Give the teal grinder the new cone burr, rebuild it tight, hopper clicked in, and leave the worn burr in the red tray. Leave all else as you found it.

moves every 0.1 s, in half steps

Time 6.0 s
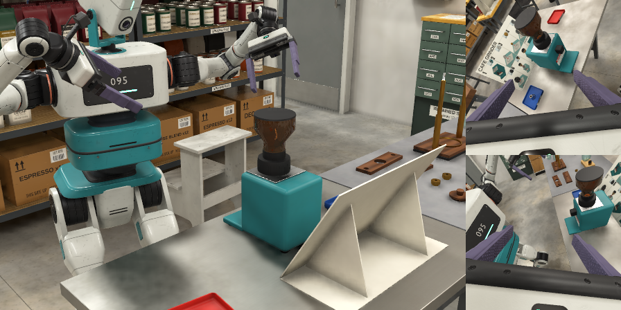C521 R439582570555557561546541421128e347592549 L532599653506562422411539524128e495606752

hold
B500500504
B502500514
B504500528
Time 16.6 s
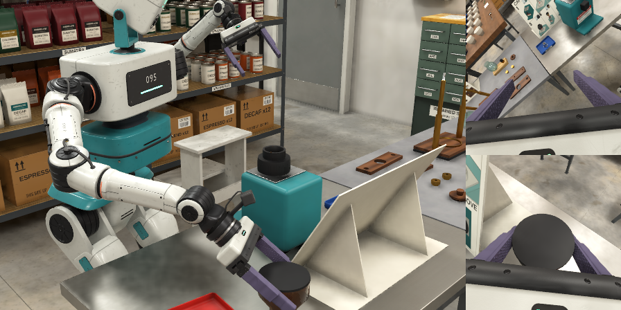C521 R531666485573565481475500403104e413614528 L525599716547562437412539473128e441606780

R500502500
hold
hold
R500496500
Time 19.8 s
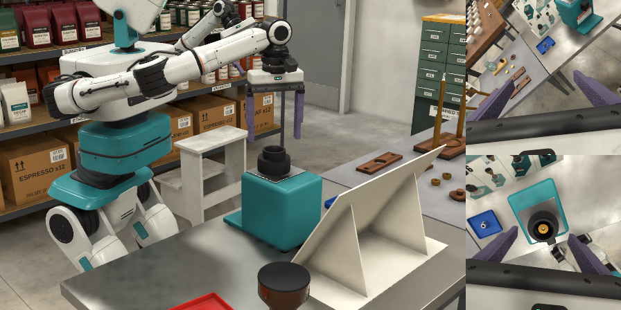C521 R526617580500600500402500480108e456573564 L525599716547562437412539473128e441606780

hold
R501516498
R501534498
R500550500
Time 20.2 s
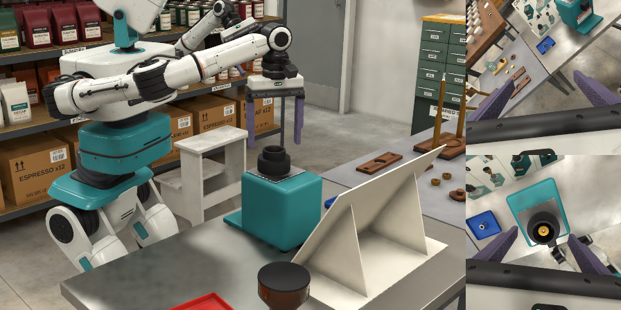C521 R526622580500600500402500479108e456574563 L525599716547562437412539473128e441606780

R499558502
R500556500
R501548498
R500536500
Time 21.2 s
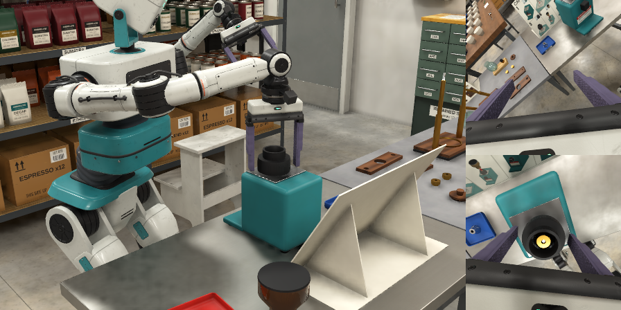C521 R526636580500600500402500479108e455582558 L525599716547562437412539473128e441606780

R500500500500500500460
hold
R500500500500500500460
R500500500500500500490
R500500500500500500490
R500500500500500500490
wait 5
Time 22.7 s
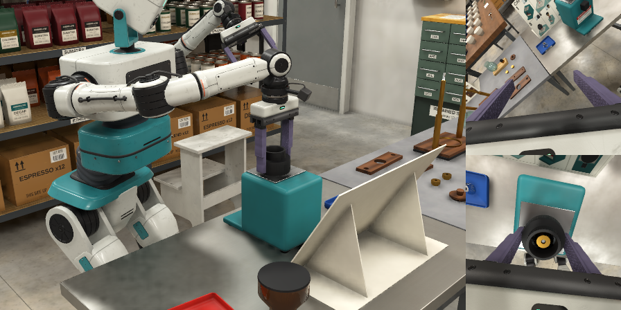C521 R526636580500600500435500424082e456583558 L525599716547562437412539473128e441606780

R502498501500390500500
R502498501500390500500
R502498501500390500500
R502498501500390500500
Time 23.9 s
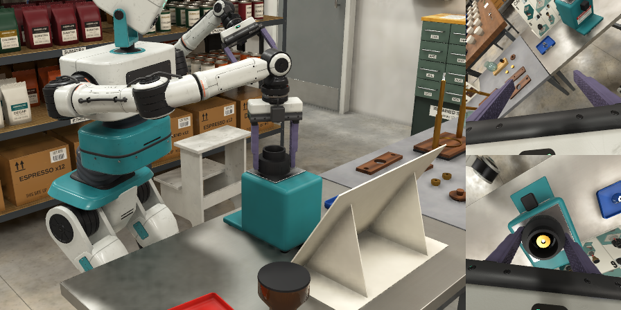C521 R526636580500600500598500522082e456583558 L525599716547562437412539473128e441606780

R501498503500390500500
R501498503500390500500
R499498502500390500500
R499498502500392500500
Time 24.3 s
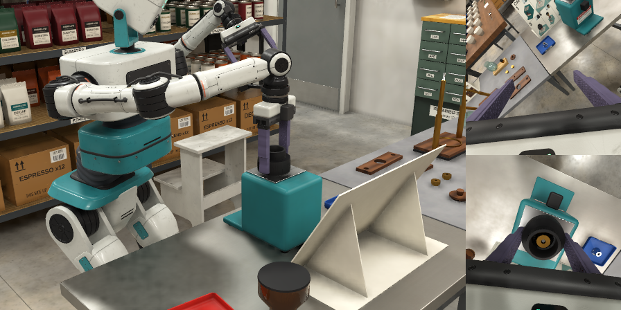C521 R526636580500600500549500587082e456583558 L525599716547562437412539473128e441606780

R499498502500396500500
R499498502500408500510
R499500502500444500500
R499500502500480500500
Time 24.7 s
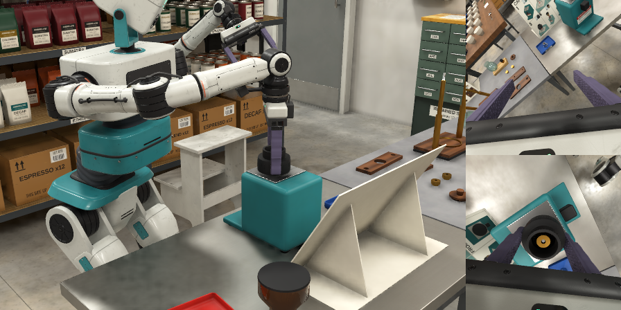C521 R526636580500600500497500600082e456583558 L525599716547562437412539473128e441606780

R500500500500496500500
hold
R500500500
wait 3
R501500498500546500500
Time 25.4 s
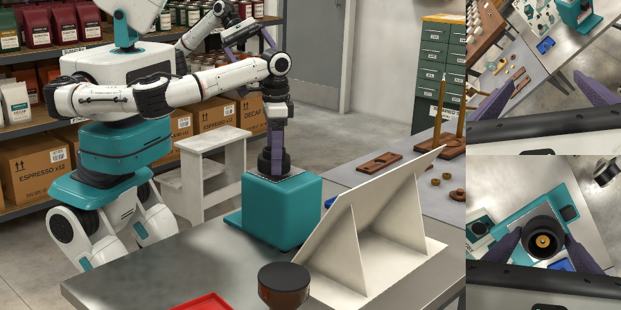C521 R526636580500600500496500600092e456583558 L525599716547562437412539473128e441606780

R501500498500592500500
R500500500500608500500
R500500500500610500500
R500500500500610500500
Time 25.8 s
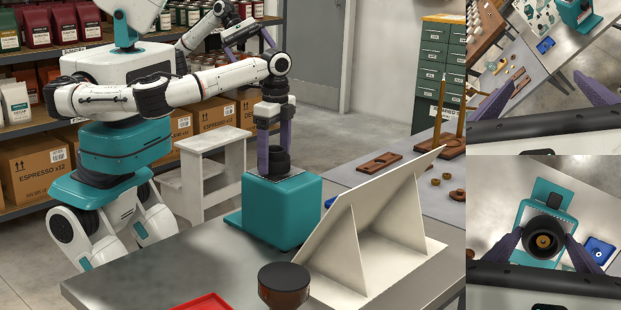C521 R526636580500600500566500575092e456583558 L525599716547562437412539473128e441606780

R500500500500610500500
R500500500500610500500
R500500500500610500500
R500500500501610498500
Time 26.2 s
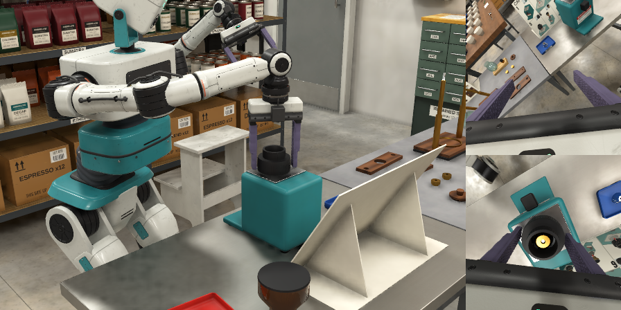C521 R526636580500600500600500501092e456583559 L525599716547562437412539473128e441606780

R500500500501608498500
R500498500500608500500
R500500500500610500500
R500500500500610500500
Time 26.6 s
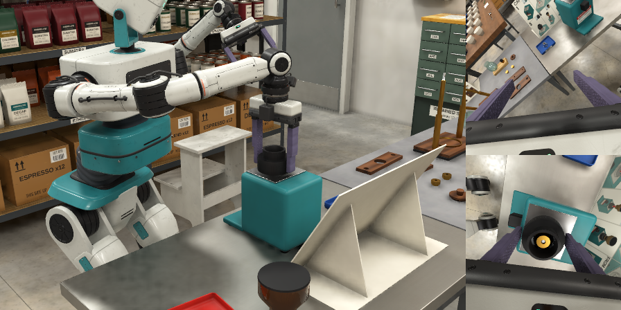C521 R526636580500600500568500427092e456583558 L525599716547562437412539473128e441606780

R501500498500610500500
R501500498500610500500
R500500500500608500500
R500500500501608498500
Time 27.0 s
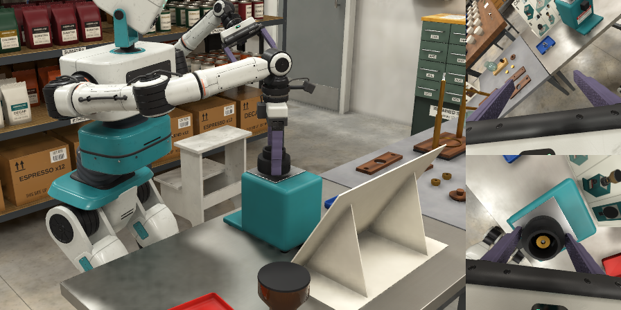C521 R526636580500600500492500400092e456582559 L525599716547562437412539473128e441606780

R500500500501610498500
R498500499500610500500
R500500500500610500500
R500500500500610500500
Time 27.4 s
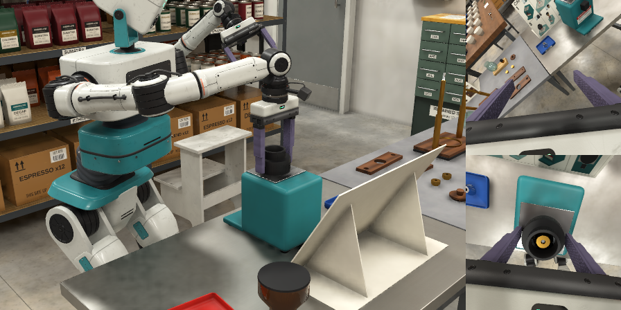C521 R526636580500600500420500440092e455582558 L525599716547562437412539473128e441606780

R500500500502610501500
R500500500502608501500
R500500500500608500500
R500500500500610500500
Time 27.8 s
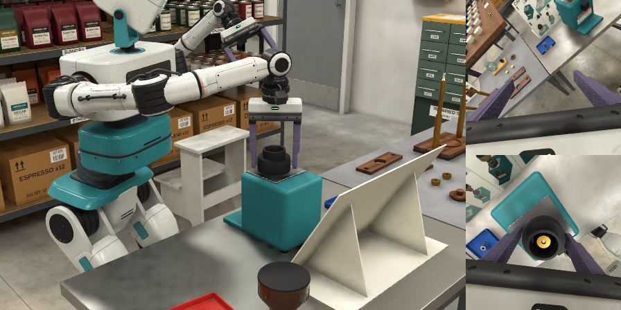C521 R526636580500600500402500518092e455581558 L525599716547562437412539473128e441606780

R500500500500606500500
R500500500500584500500
R500500500500558500480
R500500500500532500500
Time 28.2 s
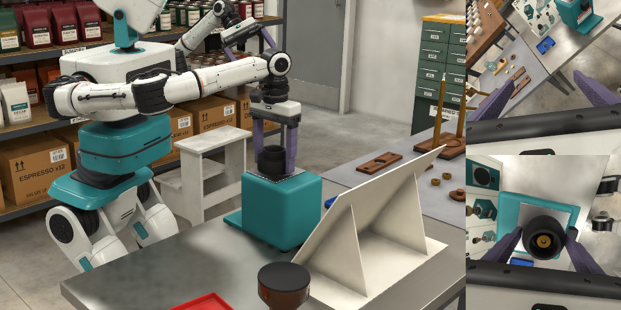C521 R526636580500600500432500573092e455581558 L525599716547562437412539473128e441606780

hold
R500500500500502500500
R501500498500500500500
hold
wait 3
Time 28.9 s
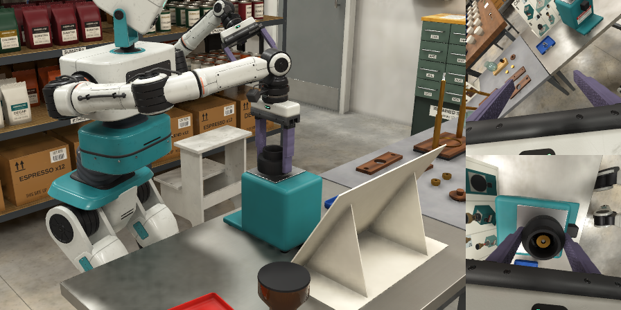C521 R526636580500600500436500577082e455581558 L525599716547562437412539473128e441606780

R501500498500454500500
R501500498500408500500
R501500498500390500500
R501498498500388500500
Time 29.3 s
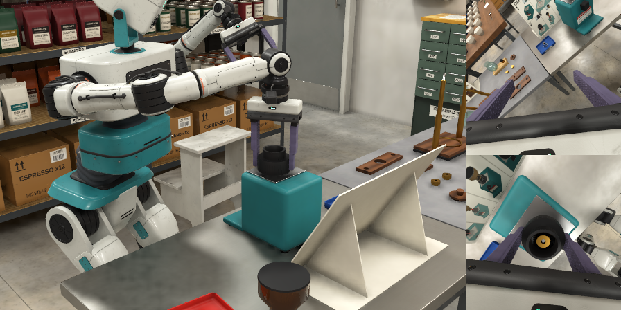C521 R526636580500600500402500522082e455581558 L525599716547562437412539473128e441606780

R501498498500390500500
R501498498500390500500
R501498498500388500500
R501498498500388500500
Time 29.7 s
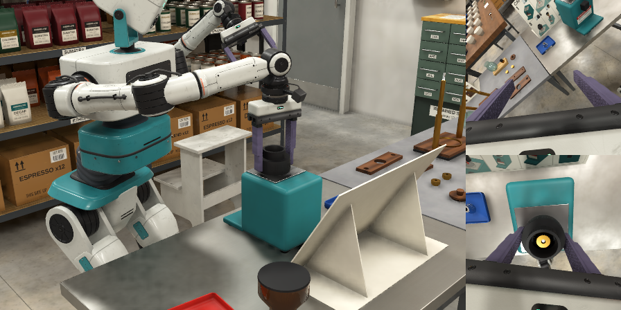C521 R526636580500600500418500443082e455582558 L525599716547562437412539473128e441606780

R501498498500390500500
R501498498500390500500
R501498498500388500500
R501498498500388500500
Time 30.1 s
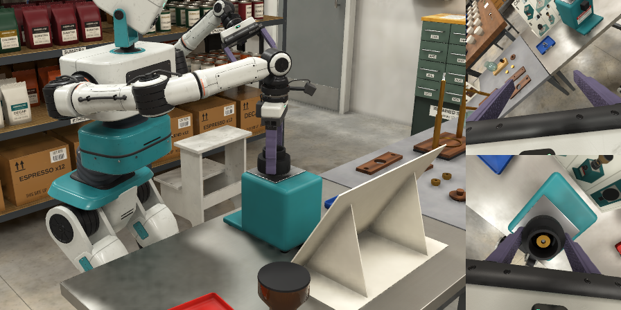C521 R526635580500600500487500401082e455582558 L525599716547562437412539473128e441606780

R501498498500388500500
R501498498500390500500
R501498498500390500500
R501498498500388500500
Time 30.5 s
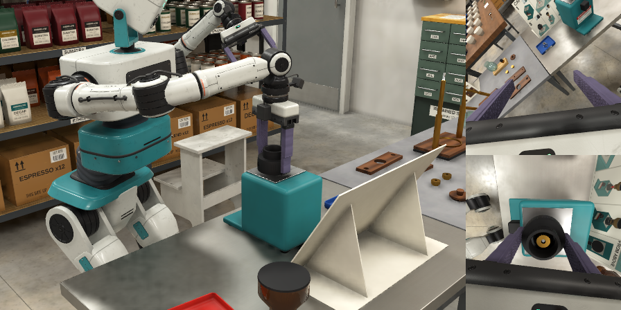C521 R526635580500600500565500424082e456582558 L525599716547562437412539473128e441606780

R501498498500388500500
R501498498500390500500
R501498498500390500500
R501498498500388500500
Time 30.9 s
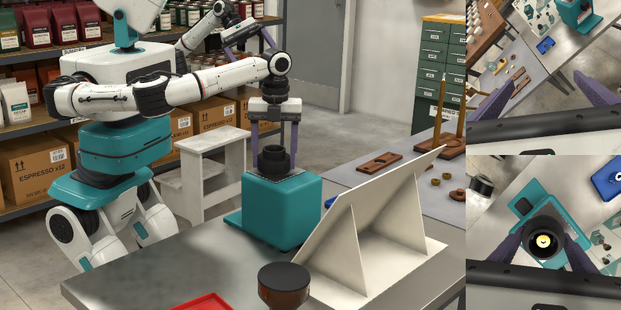C521 R526635580500600500600500497082e456583558 L525599716547562437412539473128e441606780

R501498498500388500500
R501498498500390500500
R501498498500390500500
R501498498500390500500
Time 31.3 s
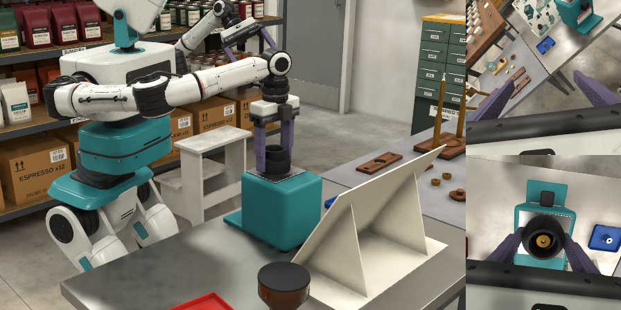C521 R526635580500600500569500572082e456583558 L525599716547562437412539473128e441606780

R501498498500390500500
R501498498500394500500
R501500498500414500500
R501500498500440500510
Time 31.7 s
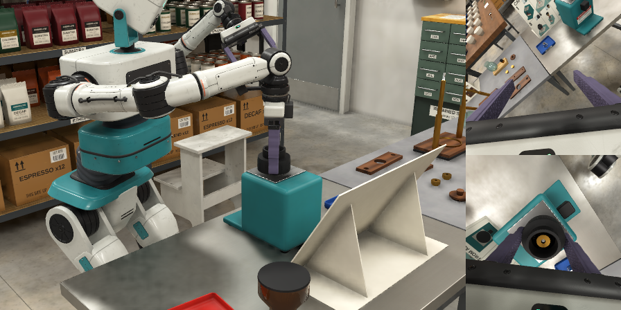C521 R526635580500600500506500600082e456583558 L525599716547562437412539473128e441606780

R501500498500468500500
hold
R501500498500498500500
hold
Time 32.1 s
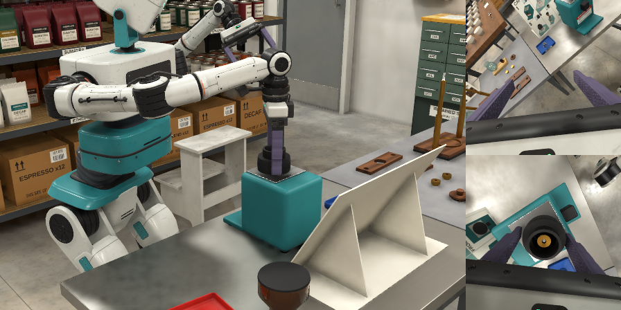C521 R526635579500600500496500600092e456583558 L525599716547562437412539473128e441606780

hold
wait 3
R499500502500546500500
R499500502500592500500
R500500500500608500500
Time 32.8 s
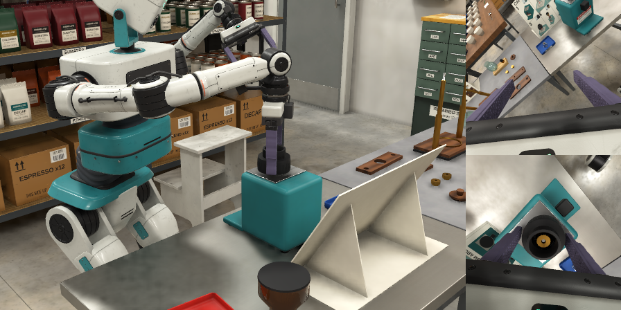C521 R526635580500600500530500595092e456583558 L525599716547562437412539473128e441606780

R500500500500610500500
R500500500500610500500
R500500500501610498500
R500500500501610498500
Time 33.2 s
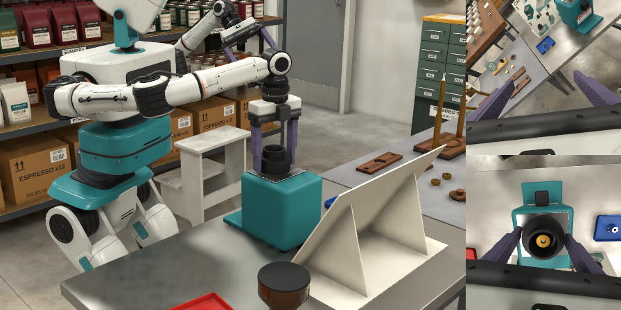C521 R526635580500600500591500542092e455583558 L525599716547562437412539473128e441606780

R501500498500610500500
R501500498502610501500
R500500500502610501500
R500500500500608500500
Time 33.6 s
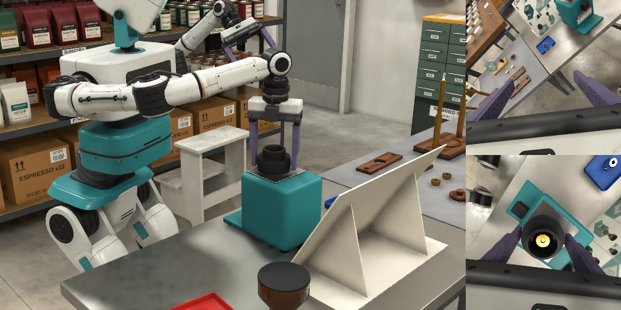C521 R526635579500600500592500460092e456582558 L525599716547562437412539473128e441606780

R500500500500608500500
R500500500500610500500
R500500500500610500500
R499498502500610500500
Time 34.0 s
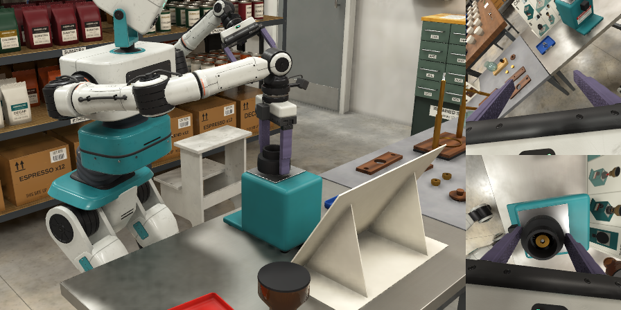C521 R526635579500600500532500405092e456582559 L525599716547562437412539473128e441606780

R499498502500610500500
R500500500500608500500
R501502498500608500500
R501500498500610500500
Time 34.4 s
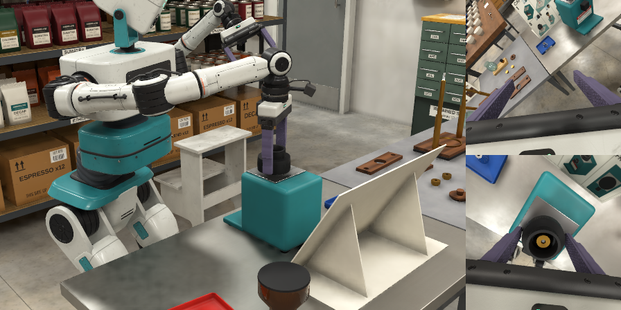C521 R526635580500600500452500412092e455582558 L525599716547562437412539473128e441606780

R500500500500610500500
R500500500500610500500e502506501
R500500500500610500500
R500500500500610500500
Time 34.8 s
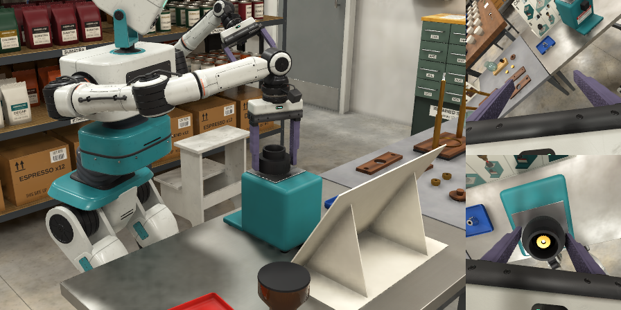C521 R526635580500600500403500477092e455582558 L525599716547562437412539473128e441606780

R500500500500608500500
R498500499500608500500
R498500499500606500500
R500500500500586500500
